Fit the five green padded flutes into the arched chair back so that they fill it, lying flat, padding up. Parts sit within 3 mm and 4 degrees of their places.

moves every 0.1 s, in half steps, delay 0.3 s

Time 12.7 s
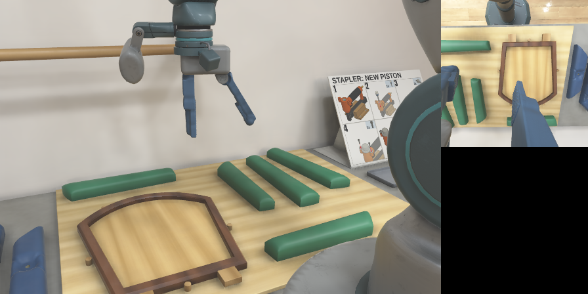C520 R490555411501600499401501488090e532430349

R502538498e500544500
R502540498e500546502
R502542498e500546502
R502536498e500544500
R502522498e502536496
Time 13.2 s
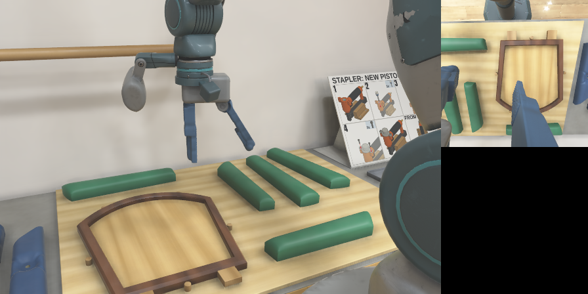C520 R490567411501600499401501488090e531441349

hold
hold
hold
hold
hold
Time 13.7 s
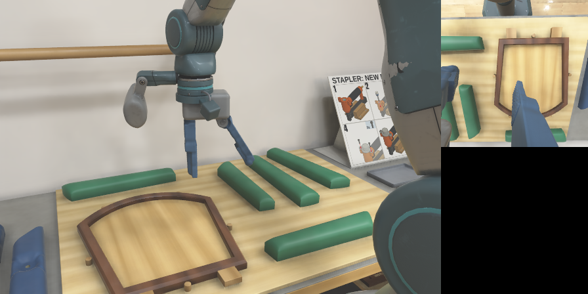C520 R490573411501600499401501488090e532450348

E500501
E496516
E488545
E478580
E470609
E467623
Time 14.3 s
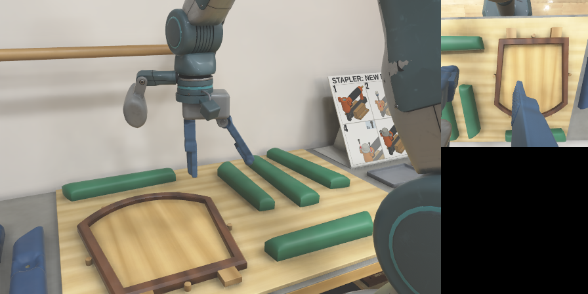C520 R490573411501600499401501488090e532450349

E468618
E475594
hold
hold
hold
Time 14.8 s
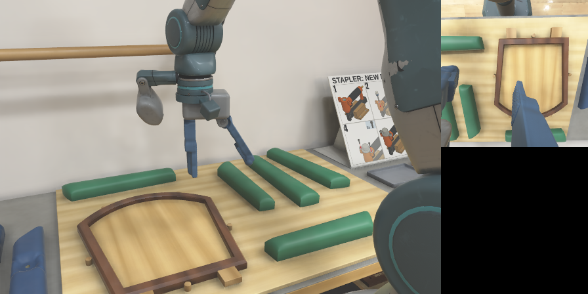C520 R490573411501600499401501488090e532450349

hold
hold
hold
hold
R504504515508500501500
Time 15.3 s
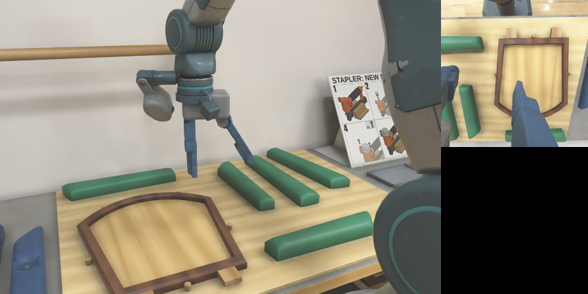C520 R490573411501600499401501488090e532450349

R508512533516498502492
R512520554524498505500
R514522568530496506483
R518524581534496506500
R519526587537494507490
R522526592537494511500
R521522594537492513500
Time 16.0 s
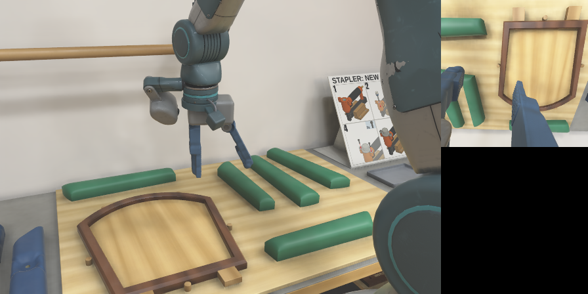C520 R492577420498599513401500486075e532451351

R525520596536492515500
R527518600534490517500
R529516603532488520500
R531512602528486523500
R534510599524482526500
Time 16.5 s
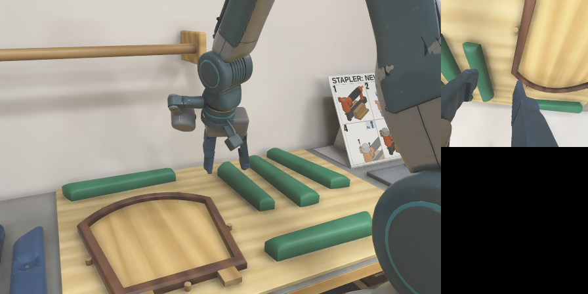C520 R496584443488590541402496480065e533454360

R535508593519482527500
R530512577517484524500
R524512558512486521500
R517514534507490517500
R512514515504492514500
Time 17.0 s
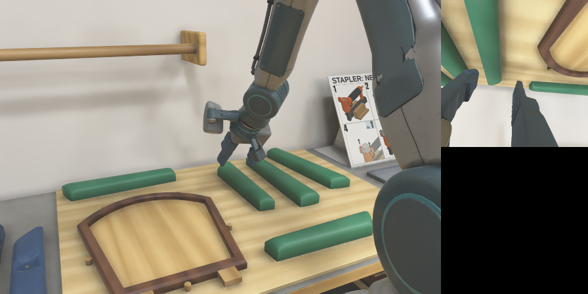C520 R503588468465575555408482466065e540463376

R506508504
hold
hold
hold
hold
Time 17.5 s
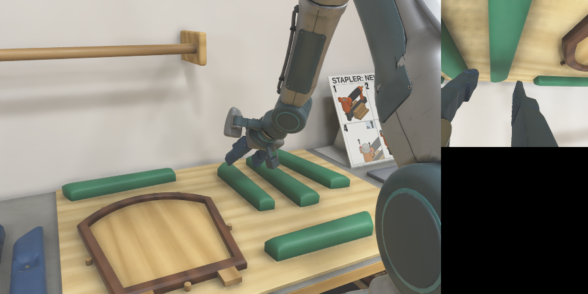C520 R507592476451567556414473457065e546471386

hold
R499496496
hold
hold
R501498497
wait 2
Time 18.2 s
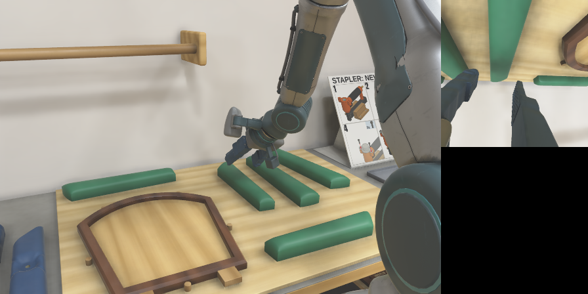C520 R507592476451567556414473457065e546470386

R499504498
R499510498500502500500
R499522498
R499528498
R502536499
R504536500
R506530500
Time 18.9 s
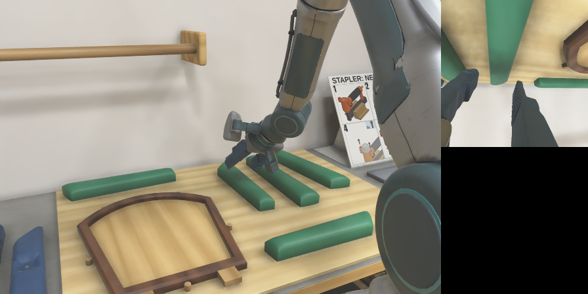C520 R507595476451567556414473457065e545472387

R504520500
hold
hold
R501498497
R501498497500500500473
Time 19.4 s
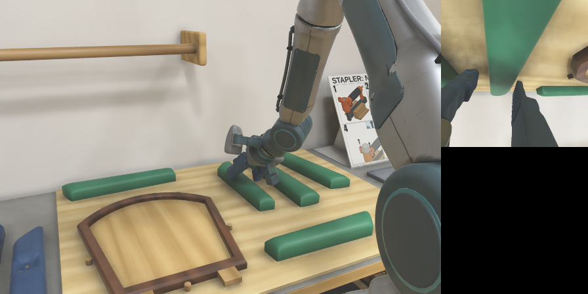C520 R507603477451567556414473457065e545477392

hold
hold
hold
hold
hold
hold
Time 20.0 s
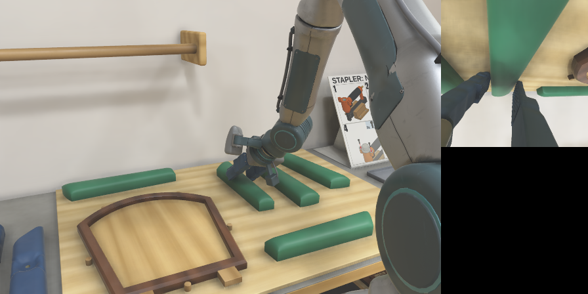C520 R508603477451567556414473458045e545477392

R499498498500500500490
hold
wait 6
R498482494
R494466490502500499500
R483444481
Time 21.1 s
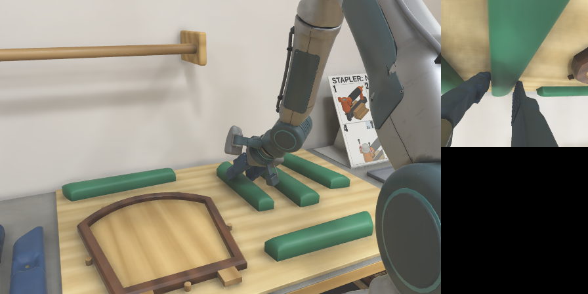C520 R507603477451567556414473458045e545477392

R473434470503498497500
R455430454
R439438438502496499500
R428454427500496500500
R424468422
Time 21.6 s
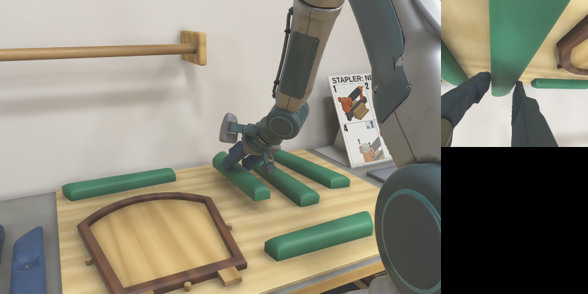C520 R504593472452567557414475457045e544471386

R422478420498496501500
R422484417499494503500
R422488417499494503500
R423490417499494503500
R422494415497494503500
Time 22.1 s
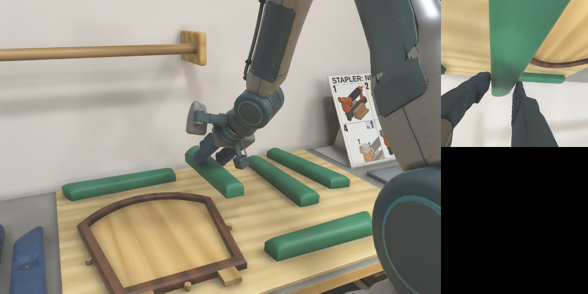C520 R486583454451567556414475455045e536460371

R423496416497494503500
R424500414
R426502413499494503500
R427506413499494503500
R429510414499494503500
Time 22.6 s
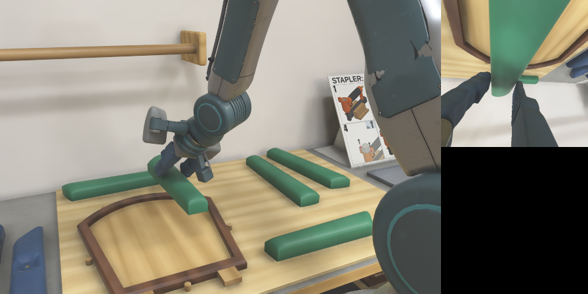C520 R466582434448567553417473452045e527457361

R430520414499494503500
R434528418
R449542434500496500500
R468550453
R486546475499498498500
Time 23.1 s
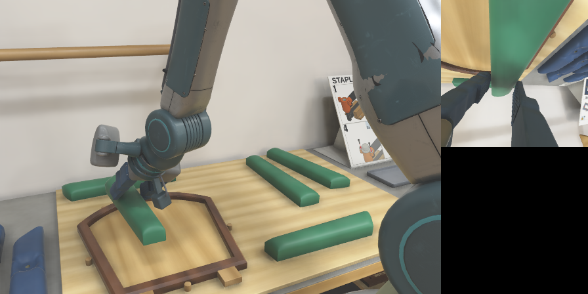C520 R448586413445567550419472449045e516457352

R497534489
R501516496
hold
hold
hold
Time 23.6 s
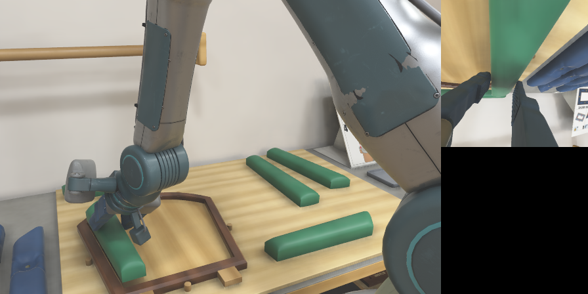C520 R442597405445567549419472448045e504463353

R502498499502500499500
hold
R504500501
R505502505
R505506505
R502508501
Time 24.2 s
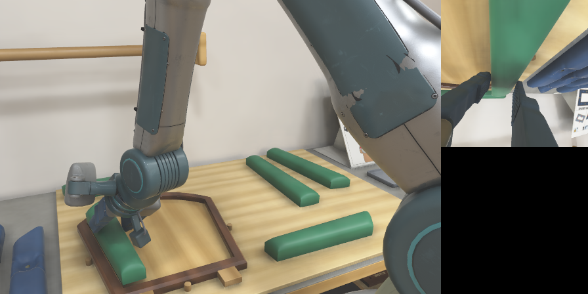C520 R442597405445567550419473447045e503464353

R501510498
R501508498
R501508498
R499506498499500498500
R499504498
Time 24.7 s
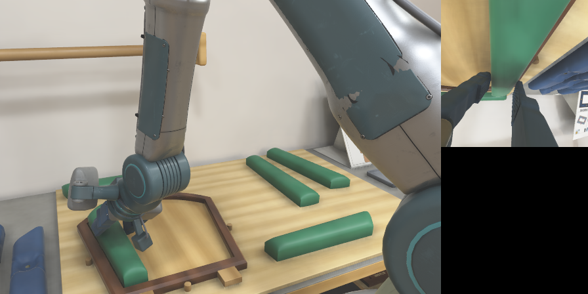C520 R442600405445567550419473448045e502466355

R499500498
hold
hold
R501500498500500502510
R501500498500500502507
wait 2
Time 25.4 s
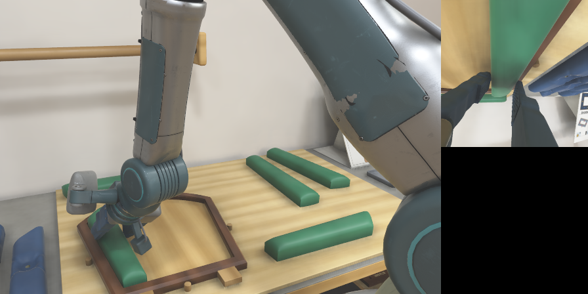C520 R442601405446568550419474448045e501467356

hold
hold
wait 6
R501482498500494500500
R501464496502488501505
R500446500505482503500
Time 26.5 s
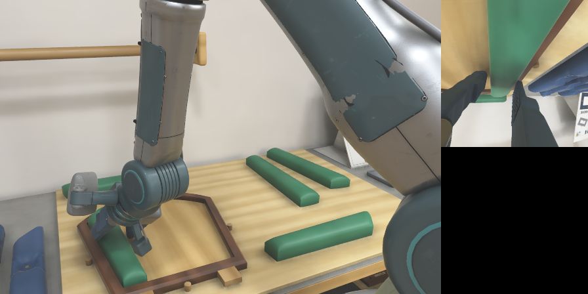C520 R442602405445567550419473448052e500467356

R498440507505476503510
R491440525507468503500
R487448537509464502505
R483464549511464504500
R484476556510464503500
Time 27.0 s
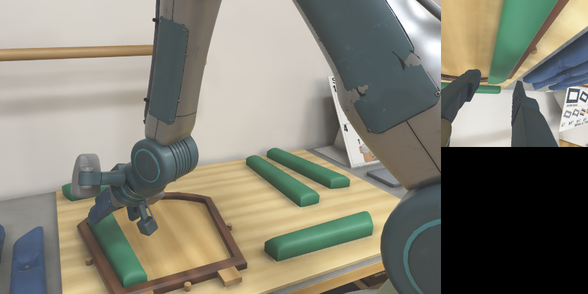C520 R441592406438565543428474436062e507462354

R482486561508464503500
R482490566510464502500
R483498568510462502500
R485500571510462503500
R487504573508462501500
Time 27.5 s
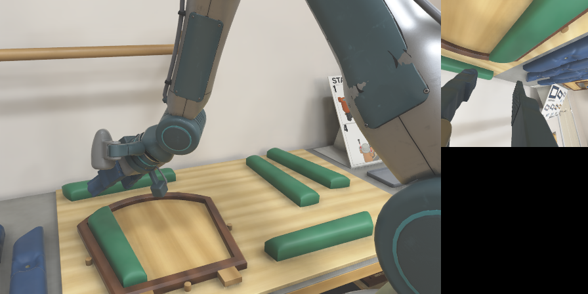C520 R436585420425561527452478415067e515463363

R487504573508462502500
R488506572508460500500
R491508569509462499500
R496508569510462498500
R497508567509462497500
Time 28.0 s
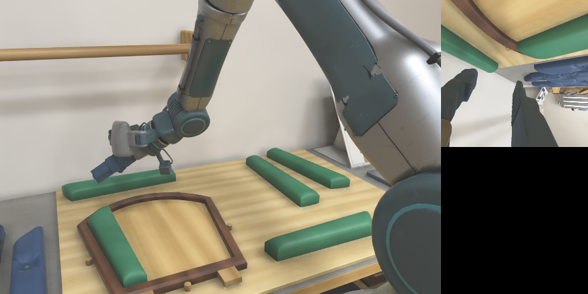C520 R432586438419558505483484403067e516475380

R498510565508462497500
R499514560508464494500
R505518553508464493500
R508520544510464492500
R510524531509468492500
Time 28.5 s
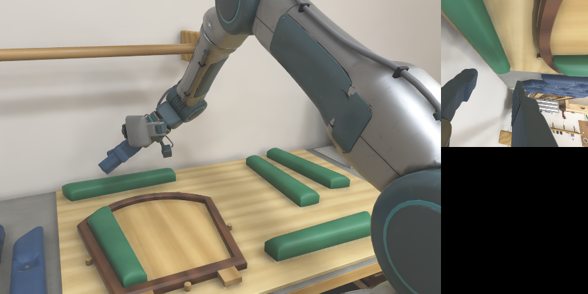C520 R430590456423561481516490402067e515494395

R507522520508474492500
R505518508504482494500
R504512503503488496500
R505506497502494498500
R503500497
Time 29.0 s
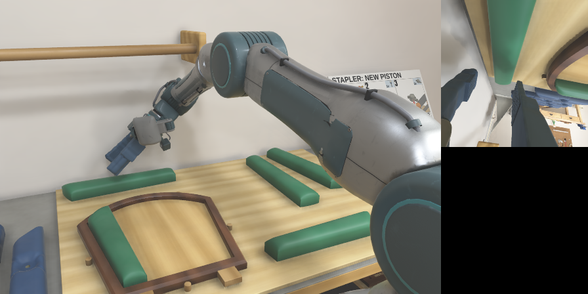C520 R431596465435568465542494409067e513519405

hold
hold
hold
R503508497
R505520495
R505530495
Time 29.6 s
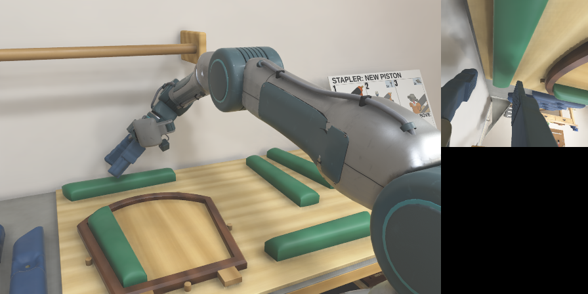C520 R432597465438569464545494411067e512525406

R502528499
R500522500
R499512502
R502506499
hold
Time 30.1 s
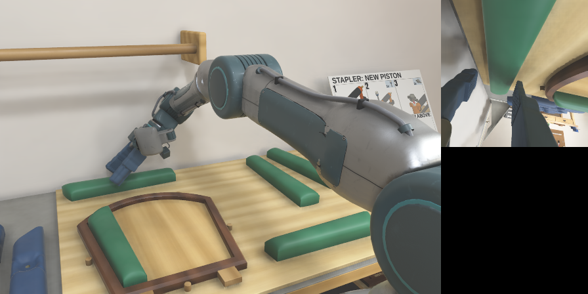C520 R432603465438569464545494411067e512529406

R503496497
R503494497500500500473
R503496497
hold
hold
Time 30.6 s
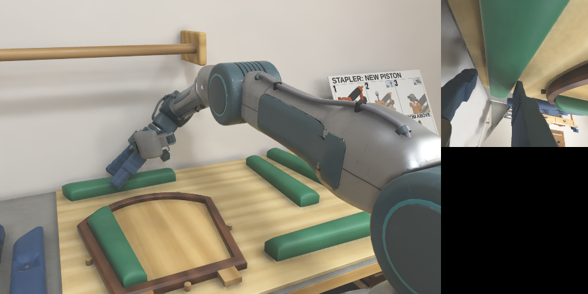C520 R432605466438569464545494411067e511532407

hold
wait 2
R501496496500500500490
hold
hold
R503496497
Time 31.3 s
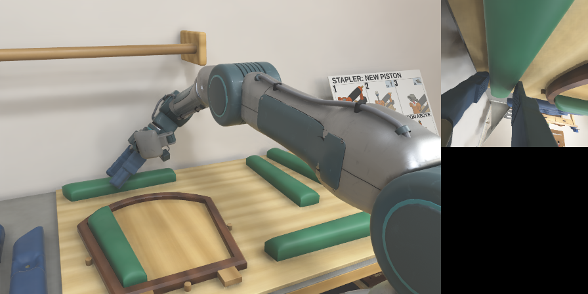C520 R432605466438569463546494411047e511532407

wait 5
R503496495
hold
hold
hold
R501482494502504499500
R500466494505508497500
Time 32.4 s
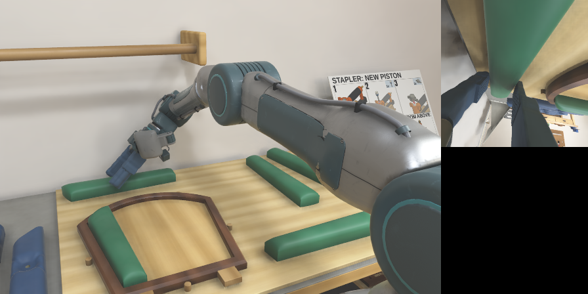C520 R432605465438569463546494411047e511532407

R493444488507514498500
R491438481507520496500
R493438471507528498500
R500444463504534501500
R509460455501538504500
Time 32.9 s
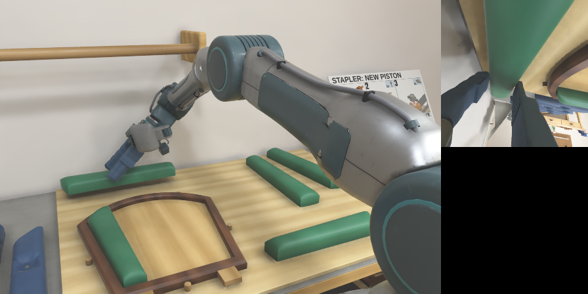C520 R430599464436571470539496408047e511521405

R514472452499538506500
R518480448497538506500
R520482449496538504500
R523484448496538504500
R526484447496538504500
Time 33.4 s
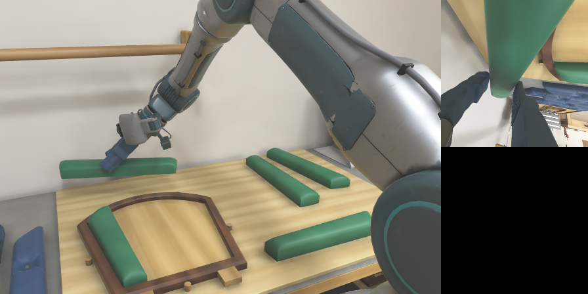C520 R431589454429570492509498400047e514490392

R529484445495538503500
R528484445493536504500
R529486447493536503500
R529488449492538505500
R531488449491538505500
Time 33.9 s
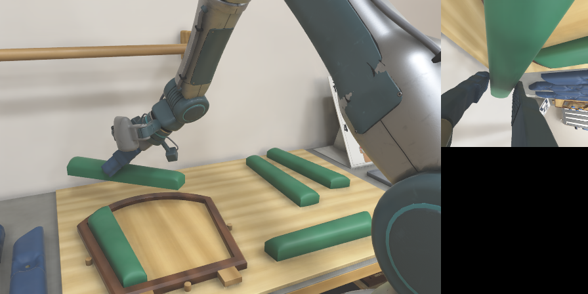C520 R437585441428568515475494403047e517473378

R532490448489536506500
R531492451488536507500
R529494452487536507500
R528498454487536508500
R527504454488536510500
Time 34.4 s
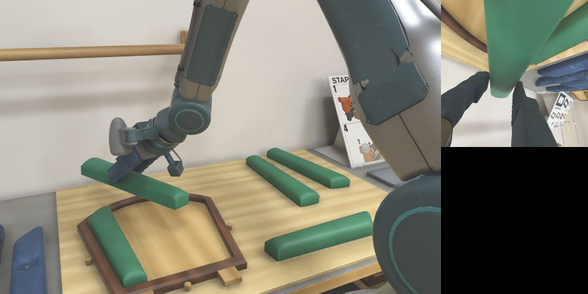C520 R444583429432566532446486417047e519462365

R525514458487536511500
R522524461489534511500
R517536471489530510500
R516546481492524510500
R511544490494516508500
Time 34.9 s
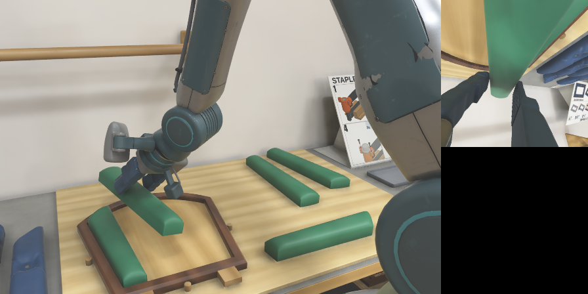C520 R451585418439566545425473440047e519458357

R507534497498508505500
R505518497499504503500
R504506498
hold
hold
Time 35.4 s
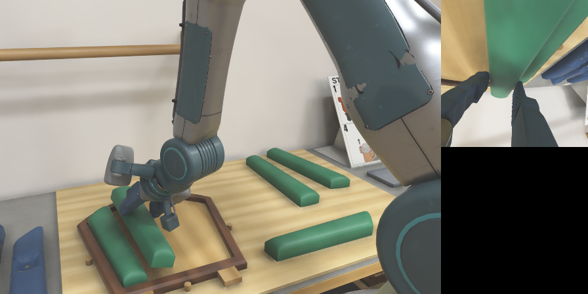C520 R453595415443564551419465453047e512463360

hold
hold
R500496500
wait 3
R501500497
R498504496
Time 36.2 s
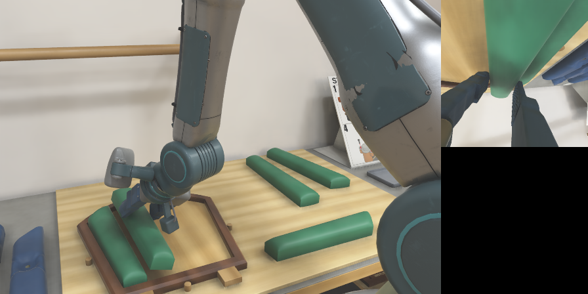C520 R453595415443564551419464454047e511463361

R496506497
R498508496
R501508497
R501508497
R502508499
R501508497
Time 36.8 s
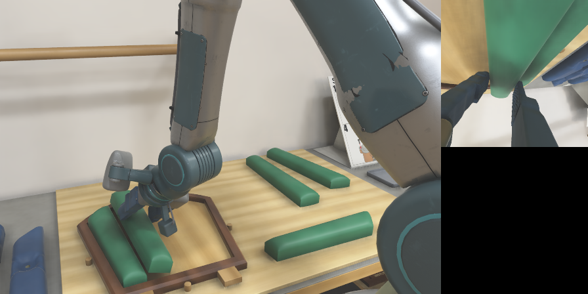C520 R452597415443564551419465454047e509465361

R501506497
R498502496
hold
hold
hold
